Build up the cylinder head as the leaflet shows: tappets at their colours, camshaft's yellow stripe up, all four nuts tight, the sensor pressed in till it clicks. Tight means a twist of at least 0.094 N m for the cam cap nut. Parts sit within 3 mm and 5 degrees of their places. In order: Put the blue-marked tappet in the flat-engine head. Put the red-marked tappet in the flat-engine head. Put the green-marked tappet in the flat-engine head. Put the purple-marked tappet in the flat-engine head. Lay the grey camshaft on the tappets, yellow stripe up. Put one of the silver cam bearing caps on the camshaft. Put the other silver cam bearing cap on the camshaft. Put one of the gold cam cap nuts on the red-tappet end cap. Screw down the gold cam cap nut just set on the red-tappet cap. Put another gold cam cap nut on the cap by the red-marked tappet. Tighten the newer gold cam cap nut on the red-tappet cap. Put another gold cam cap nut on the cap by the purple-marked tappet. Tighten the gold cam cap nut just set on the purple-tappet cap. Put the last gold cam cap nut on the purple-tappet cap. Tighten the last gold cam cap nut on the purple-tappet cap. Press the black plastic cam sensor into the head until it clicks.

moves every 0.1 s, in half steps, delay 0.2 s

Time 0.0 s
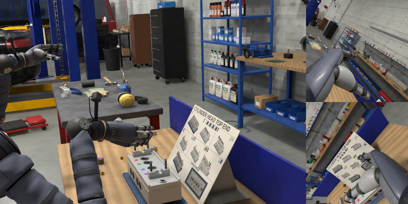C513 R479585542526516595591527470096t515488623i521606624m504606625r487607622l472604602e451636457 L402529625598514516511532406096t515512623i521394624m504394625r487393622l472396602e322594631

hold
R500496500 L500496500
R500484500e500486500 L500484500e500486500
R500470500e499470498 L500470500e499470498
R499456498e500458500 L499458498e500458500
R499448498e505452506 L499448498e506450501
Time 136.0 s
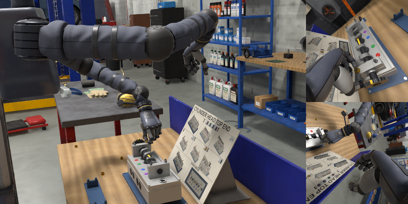C513 R540550586532592523435504576044t515517624i521576626m504576625r488577622l473578610e501515495 L488628612499600501449499586007t517469607i518437608m507456574r490460566l478461559e415549672

L498500501500420500500e432570475
L497500502502412499500
L498500501502406499500
L501500502502400499500
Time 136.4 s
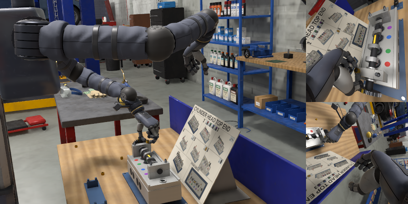C513 R540550587532592523435504576044t515517624i521576626m504576625r488577622l473578610e501515495 L488628613499600500407499537007t517469606i518437608m507456574r490460566l478461559e402563667

L500500503502396499500
L497500500503396500500
L496500498503396500500
L496500498501396502500e527548392
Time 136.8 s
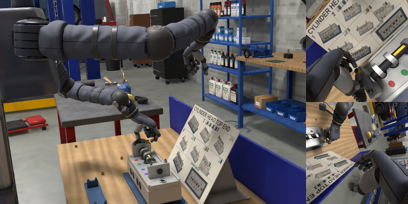C513 R540550587532592523435504576044t515517624i521576626m504576625r488577622l473578610e501515495 L488628613500600499403500474007t517469606i518437608m507456574r490460566l478461559e397578651

L496502498501418502500i500505500
hold
L499502498501496502500i500505500
L500500500501510502500i500505500
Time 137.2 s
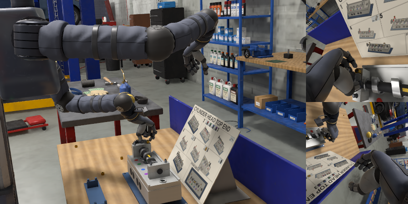C513 R540550586532592523435504576044t515517624i521576626m504576625r488577622l473578610e501515495 L487628613501600499439500421006t517469607i518440608m507456574r490460566l478461559e401585634

L500500500501530502500i500505500
L501500502501566502500t500499500i500501500
L502500499500594500500t501496498i501503497r500500499e477456600
L502500499500606500500t501492496i502506495m500500497r500500497l501500498
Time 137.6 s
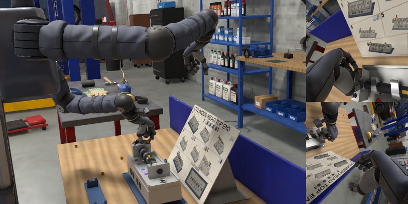C513 R540550587532592523435504576044t515517624i521576626m504576625r488577622l473578610e501515495 L487628613500600500427500432004t517469607i518443609m507456574r490460566l478461559e399583641

L502500499497608500500t501491495i502509494
L500500497497608500500t500492496m500500497r500500497l501499497
L500500497498602501500t500492496i501510495m500500497r500500497
L500498497498592501500m500500497l501500498
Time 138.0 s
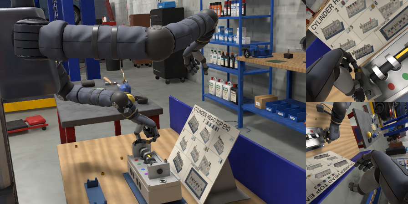C513 R540550587532592523435504576044t515517624i521576626m504576625r488577622l473578610e501515494 L488628613500600501401500512002t518466606i519443608m507456571r490460563l479461557e398569662

L500500497497584500500m500500497r500500497l500500498
L499500498497578500500e555440528
L500500500498574501500t501492496m500500497r500499497l500500498
L500500500500576500500
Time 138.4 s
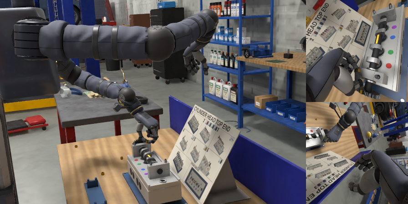C513 R540550587532592523435504576044t515517624i521576626m504576625r488577622l473578610e501515494 L488628612500600500428500569002t517466606i518442608m507456567r490460560l479460554e409555671

L499500498500580500500m500500497r500499498l500499498
L499500498500588500500
L499500498498600501500
L497500500498606501500m500499498r500499499l500499499
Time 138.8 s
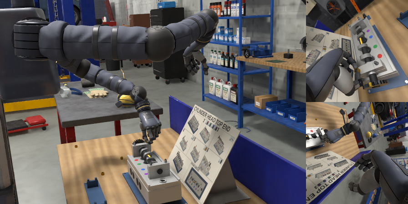C513 R540550586532592523435504576044t515517624i521576626m504576625r488577622l473578610e501515494 L489628612500600501478499598001t518466606i518442608m507456564r490459557l478459552e419553667

L496500498500606500500
L496500498500606500500e582484433
L496500501501604502500t501494497i502509495r500499499
L496500501501574502500t500497499i501504498
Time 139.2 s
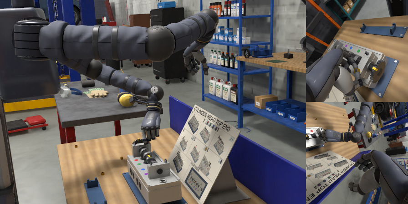C513 R540550586532592523435504576044t515517624i521576626m504576625r488577622l473578610e501516495 L488628611500600500545500589002t518466606i518443608m507455562r490458557l478458551e436552655

L498500501500538500500t500501500i500499500r500501500
Lt500502500i500498500r500501501
Lt500503500i499497500
L498500501502500499500t500504501i499497500
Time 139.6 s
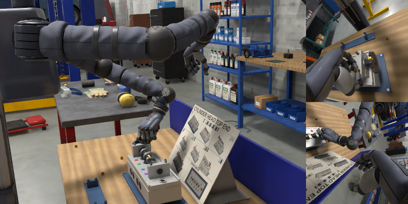C513 R540550586532592523435504576044t515517624i521576626m504576625r488577622l473578610e501516495 L488628611500600500580500560003t517467606i518442608m507455562r490458556l478458551e443550647

Lt500502500
Lt500500499i500498500
Lt500499499i500498500
hold
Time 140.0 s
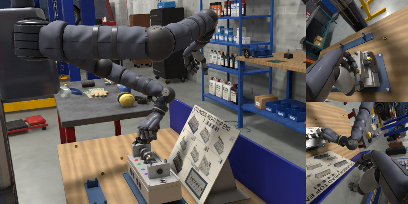C513 R540550587532592523435504576044t515517624i521576626m504576625r488577622l473578610e501516495 L488628612500600500580500560008t517470606i518439608m507455562r490459557l478458551e443550648

L500500500500484500500
L500500500500444500500i500501500
L501500502500408500500i500499500m500501502r500500501l500501501e441510561
L501500504500394500500m500501503r500500502
